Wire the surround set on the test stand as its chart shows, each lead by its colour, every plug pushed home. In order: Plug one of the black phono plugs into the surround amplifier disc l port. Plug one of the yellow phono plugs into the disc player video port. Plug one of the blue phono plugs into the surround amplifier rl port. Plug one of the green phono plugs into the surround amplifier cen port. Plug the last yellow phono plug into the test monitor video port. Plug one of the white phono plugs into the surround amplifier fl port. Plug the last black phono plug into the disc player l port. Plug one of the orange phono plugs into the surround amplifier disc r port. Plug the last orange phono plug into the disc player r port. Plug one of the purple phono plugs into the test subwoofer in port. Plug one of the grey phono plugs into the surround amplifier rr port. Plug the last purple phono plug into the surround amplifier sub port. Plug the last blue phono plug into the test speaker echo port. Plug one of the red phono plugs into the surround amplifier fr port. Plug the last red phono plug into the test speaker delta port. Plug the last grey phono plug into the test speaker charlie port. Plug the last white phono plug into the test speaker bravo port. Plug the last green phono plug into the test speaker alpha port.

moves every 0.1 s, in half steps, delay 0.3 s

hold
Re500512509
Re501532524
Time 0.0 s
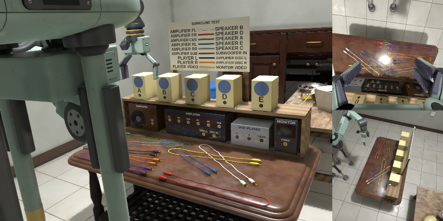C516 R468543518500600500411500545120e387508488

Re505542533
Re505534527
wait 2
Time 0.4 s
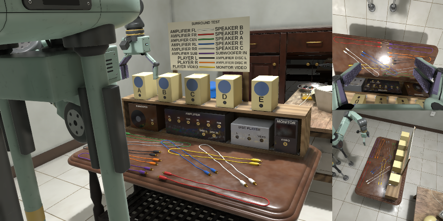C516 R468542518500600500411500545120e387511490

hold
B502503500
B507510500
B513520501
B517528501
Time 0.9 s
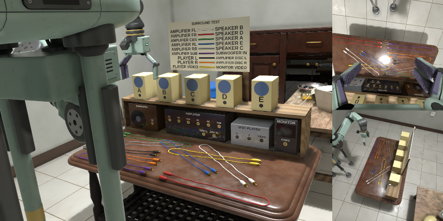C516 R468543518500600500411500545120e388515494

B519532501
B520531500
B517527500
B512520500
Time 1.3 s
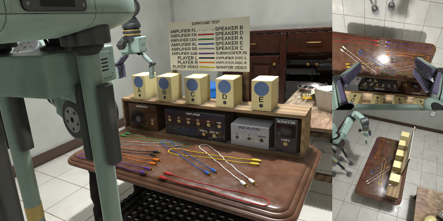C516 R463543526500600500411500545120e383515501

B506510501
hold
hold
hold
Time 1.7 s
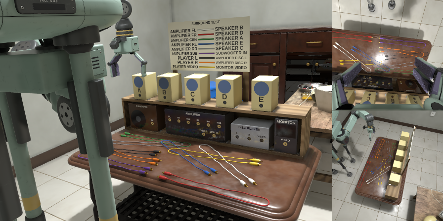C516 R455543538500600500411500545120e376515513

hold
hold
hold
R501502497499500498500
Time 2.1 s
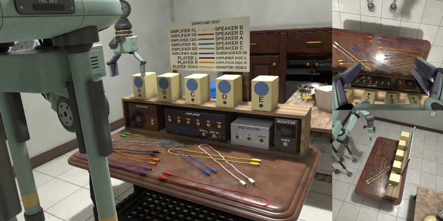C516 R455543539500600500411500545120e375515514

R504504494496498497500
R507506487491496496500e496500497
R511510481487496493500e495500494
R513512473484494490500e492504493
R517514467480490488500e490508494
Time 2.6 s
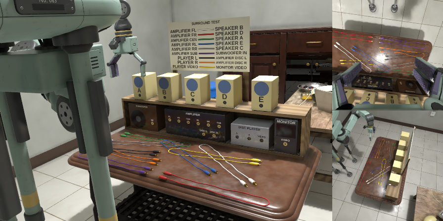C516 R456543538501600498410502544120e375516514

R520512461477488485500e487508493
R524510454471486483500e486508489
R528506448466482481500e485510488
R532502444459478480500e482514487
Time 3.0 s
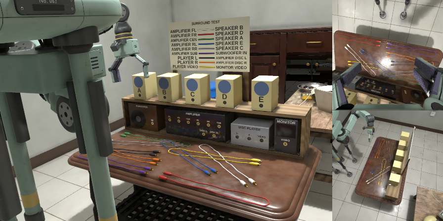C516 R459546531510598485408515537120e373516513

R534492443456476480500e482514487
R537482441451472478500e478516484
R539472444445470481500e476518483
R540462451439466481500e478518482
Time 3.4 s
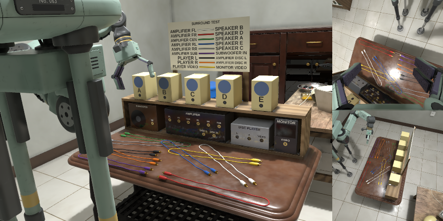C516 R464547521524591466408532521120e370518510

R540448460434462480500e475520477
R540436473428458482500e474522475
R538428490422458483500e474524475
R534422510416456484500e472526471
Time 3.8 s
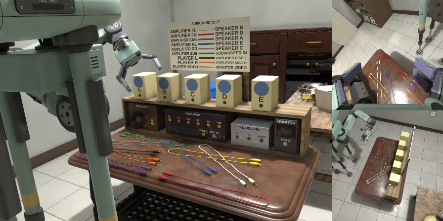C516 R473541509547567442413546483120e365521506

R527418531412456486500e475528472
R526412552415458478500e475538477
R527410567427456465500e480554488
R523418576437456460500e482570496
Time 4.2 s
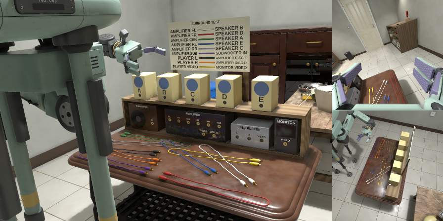C516 R482524507576517437435525429120e360525500

R516436584442456464500e487580502
R509464589440456474500e491580500
R505494589436460485500e493582499
R504524579437468496500e496582497
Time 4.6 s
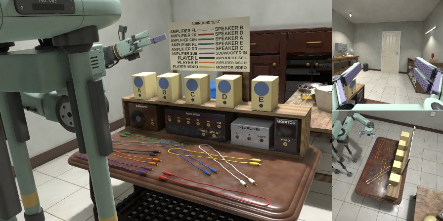C516 R487507520589474462460496409120e355535498

R509554563436476506500e501582497
R514578542435484513500e504580496
R522594512439494522500e509578495
R527608482442504527500e511578495
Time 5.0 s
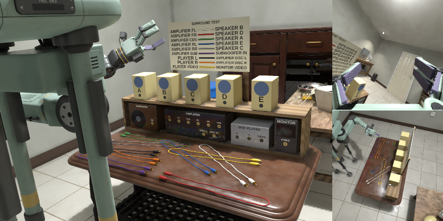C516 R489506540590457510486450414120e354551498

R525622461441512534500e508560489
R505640479435508544500e486500478
R479646517434494547500e473436473
R454640546439482544500e466408468
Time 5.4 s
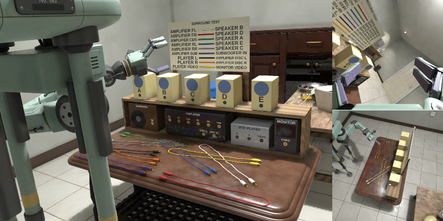C516 R494525541594478526497419441120e356569497

R435622549446474539500e474402466
R421612544446470536500e478406466
R412604538450466534500e485408465
R405596530454466530500e491414464
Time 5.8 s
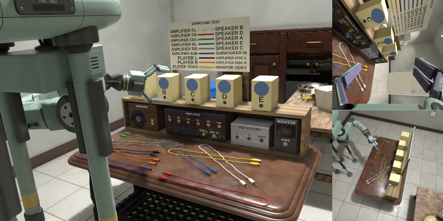C516 R490556543593521529526405485120e351561491

R404582519460466527500e496422466
R402574514462464526500e500428469
R406562509467464523500e504432473
R406554505471466522500e507436474
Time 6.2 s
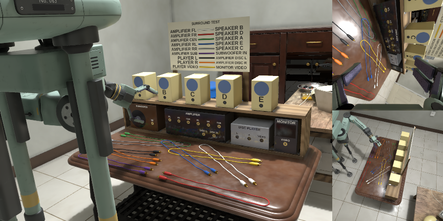C516 R468581552573558536547419535120e348543482

R417544499473470518500e507446479
R422538497477472516500e508452480
R430530495480474514500e510456484
R441522494484478513500e506468486
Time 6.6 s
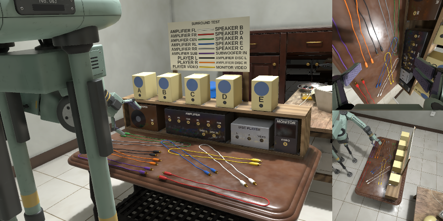C516 R448594554553577536545439565120e348529475

R452518493488482511500e506474490
R466512495492486506500e507478492
R478506496494492505500
R487504497497496504500
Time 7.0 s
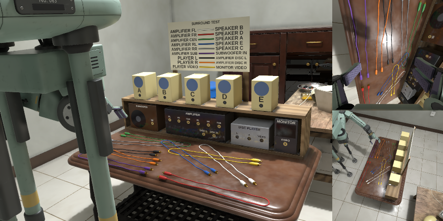C516 R435600553540585533538452579120e349521471

hold
hold
hold
hold
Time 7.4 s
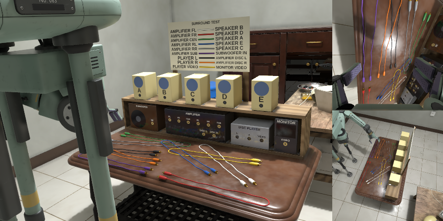C516 R429602552535588532534457584120e350518470

R521504501498500501460e496516518
R545510504496502500460e499532547
R574518510485506505460e512546599
R596524512472508512460e542532645
R607528513465510515460e577510665
R607530513463510516460e597506657
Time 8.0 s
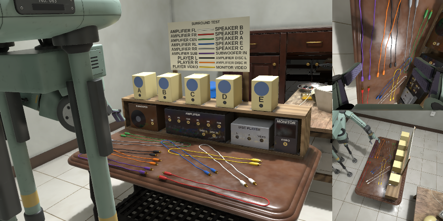C516 R434603552535589530534458584116e350521474

R600534512465510515460e603518638
R592540509469510514460e601528615
R562538507482506509460e573528573
R533532503495502503460e534518532
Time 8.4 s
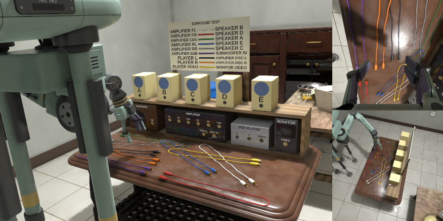C516 R456609555526596505543483589082e365526508

R513518503
hold
hold
hold
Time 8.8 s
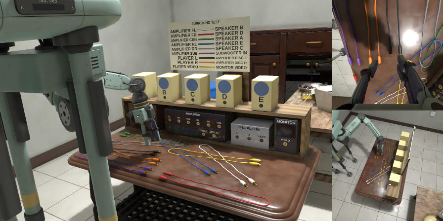C516 R470617556519598489548501588045e381531525

hold
R493514504500494500500
R485530510500488500500
R485540510500488500500
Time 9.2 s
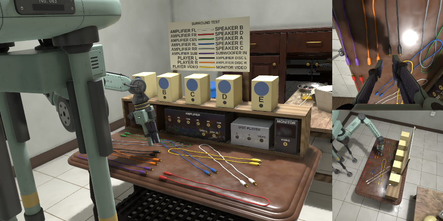C516 R471618557519598489548500588023e381532525

R488542508500492500500
R494538505
R498530501e502510504
R500514500
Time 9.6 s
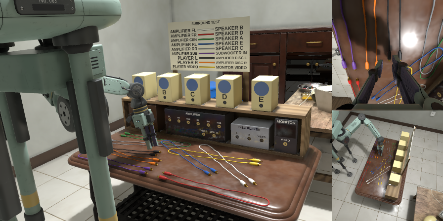C516 R468622558520598490543500590023e380535525

hold
R500500500
hold
hold
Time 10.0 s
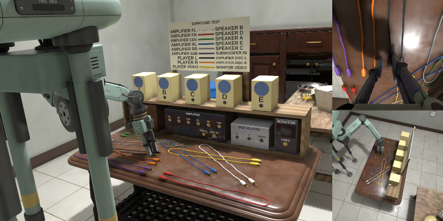C516 R467630559520598491541500591023e380538526

R500504500
R500510500
R500512500
R500510500
R500508500
R500500500
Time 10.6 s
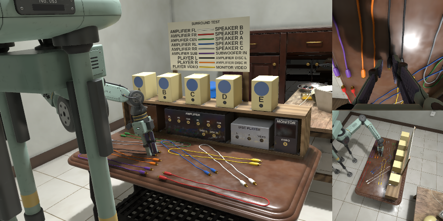C516 R467631559520598491541500591023e380538526

hold
hold
hold
hold
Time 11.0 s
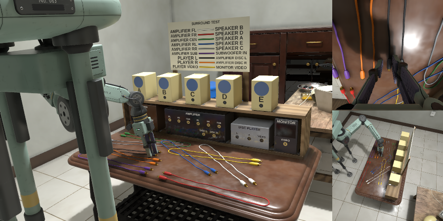C516 R467632559520598491541500591023e380539526

hold
R502500499500500500477
hold
hold
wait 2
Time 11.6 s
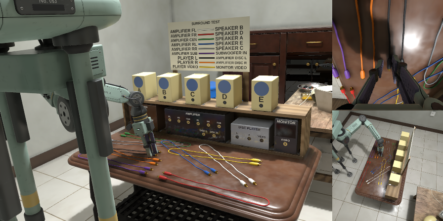C516 R468632559520598491541500591019e380539526

hold
R500492500
R500478500
R508460503500494500500
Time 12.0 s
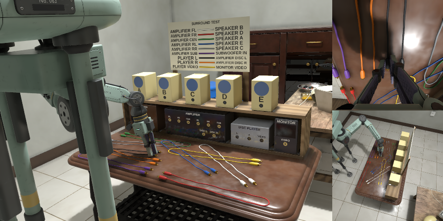C516 R468632559520598491541500591011e380539526

R523444506500484500500e513468503
R543444510500468500500e525460510
R561458514499452498500e541466520
R573474515499444498500e550470524
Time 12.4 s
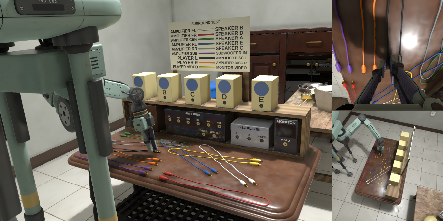C516 R469625559520598492538500593011e380537526

R578480517499440498500e561470527
R578482517501438497500e564470526
R576484518501440497500e568472524
R579486518502440499500e569490526
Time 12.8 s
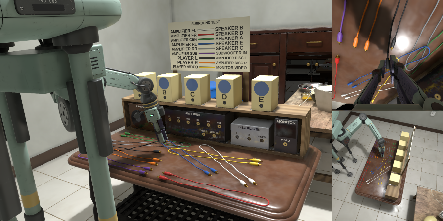C516 R483617562522597499502501600011e388529529

R579488518502440499500e570506527
R581494519501438497500
R581502519501440497500
R574520523502444499500
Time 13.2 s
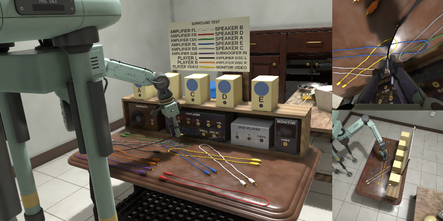C516 R500613566521597510457500590011e403524535

R560544526502450499500
R546548528502464499500e567528513
R531538529502482499500e547522508
R515518521
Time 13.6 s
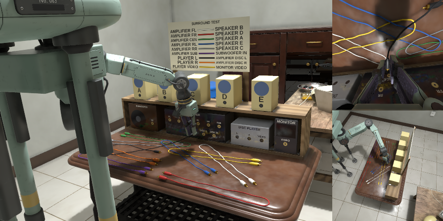C516 R517616571516597518423500564011e422526540

R505508511
hold
hold
hold
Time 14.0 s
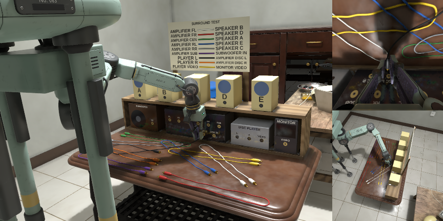C516 R523623576513597521416500554011e433531542

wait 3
R499500503
R501500506
R503500510
R505500511
R505500511
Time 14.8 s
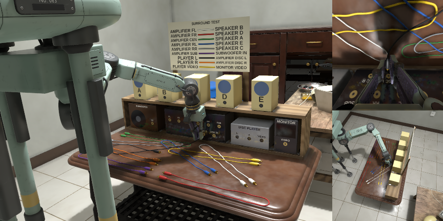C516 R523623576514597521416500554011e433531542

R505500511
R506500508
R506500508
R507500510
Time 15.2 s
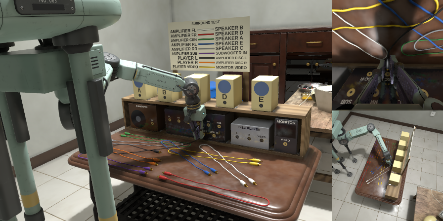C516 R524623578513597521416500554011e434532543

R507500510
R506498508
R507498510
R508498512
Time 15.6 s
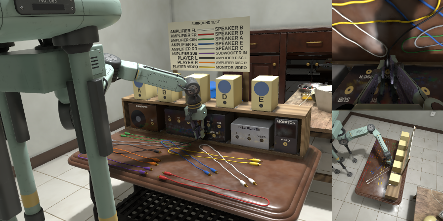C516 R525623580513597521416500554011e435534543

R508498512
R509498513
R509498513
R509498513
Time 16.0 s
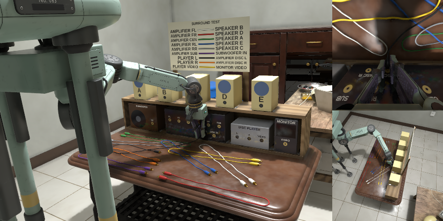C516 R526623581513597520416500554011e436535543

R508498512
R500500500
R500498500
hold
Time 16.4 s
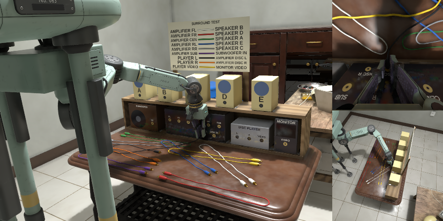C516 R526623583513597520416500554011e437535543

hold
hold
hold
R502498499500500500512
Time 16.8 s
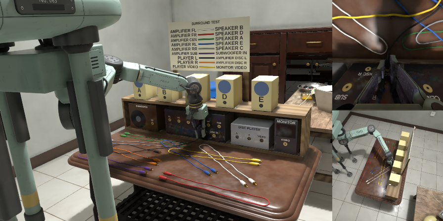C516 R526623583513597520416500554011e437535543

hold
hold
hold
R497496499
R495486491
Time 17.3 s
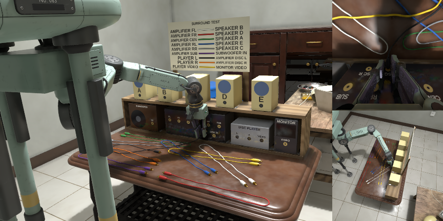C516 R527623582514597520416500554020e437535543

R498476474500502500500
R512474449500512500500
R530480431500524500500e504480496
R548484426498542501500e519490497
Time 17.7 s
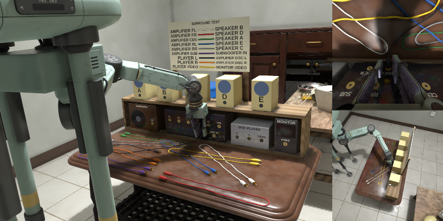C516 R526621581513597521416500554023e436534543

R558488433498556501500e527504500
R564494436498562501500e534514501
R567492437498564501500e540516500
R565492443498560501500e547520499
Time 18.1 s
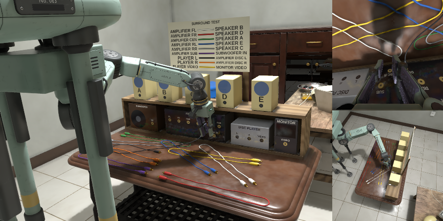C516 R534616566518597517431500573023e437530542

R568492443500560500500e550520497
R570494444501562502500e557522494
R571494442500562500500e563524491
R570496442500560500500e567524486
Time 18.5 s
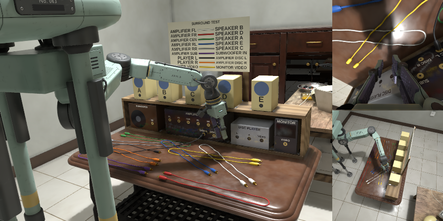C516 R548614553522597506472501596023e445534542

R572498443500558500500e573524481
R575504440501552502500e579524474
R567512446501540502500e575520471
R549522460500522500500
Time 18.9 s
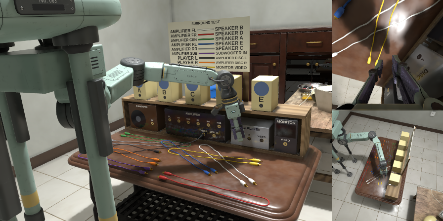C516 R564613540522597496519500598023e459538540

R525524478
R509514491501500497500
hold
hold
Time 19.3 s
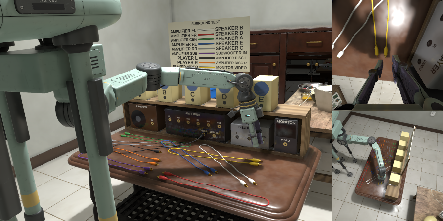C516 R576617530519598490542501591023e475543534

hold
hold
R491518500500506500500
R484536499500510500500
R482548500500510500500
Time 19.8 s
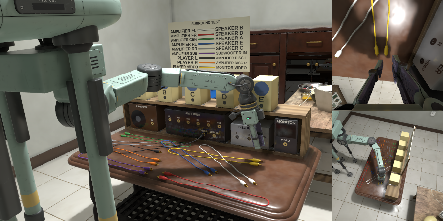C516 R577618529520598491542500591023e475545534

R487548502500508500500
R492542502e498518501
R498532501500502500500
R500518500
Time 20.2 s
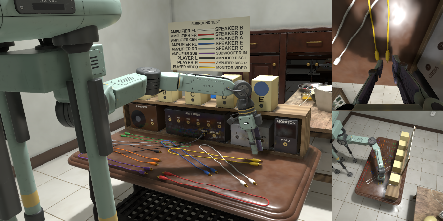C516 R574624529519598490547500588023e473548535

R499512498
R500504500
hold
hold
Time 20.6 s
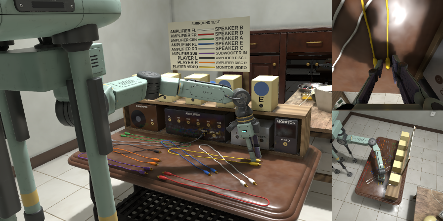C516 R573631529519598489549500587023e473552535

R500504500500500500477
hold
hold
R499502498
hold
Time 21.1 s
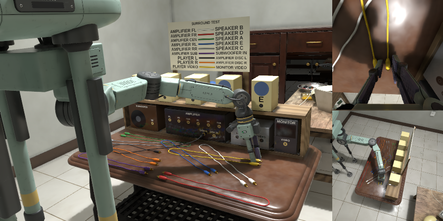C516 R573632530519598490549500587022e473552535

hold
hold
hold
R500494500500498500500
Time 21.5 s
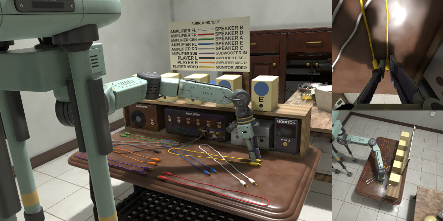C516 R573632530519598490549500587011e473552535

R500482500500496500500
R499472498500484500500
R498470496500466500500
R500470496499450498500e493466504
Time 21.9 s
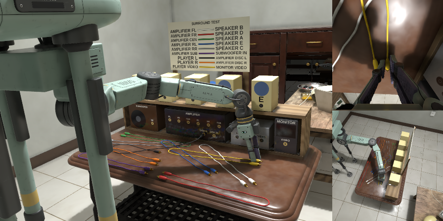C516 R573631529519598490548500587010e473552535

R500468496499440498500e494456501
R500470500500438500500e501462497
R504472507499434498500e506464495
R505480513499432498500e512470492
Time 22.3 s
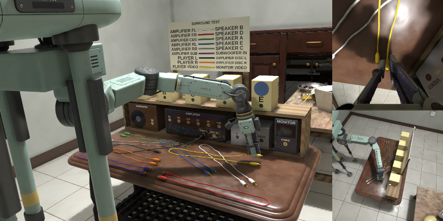C516 R573625529522597495526500597010e471546536

R506488517500434500500e517480489
R510492520500434500500e522486486
R514498522501434497500e528488484
R516504523502434499500e532490479
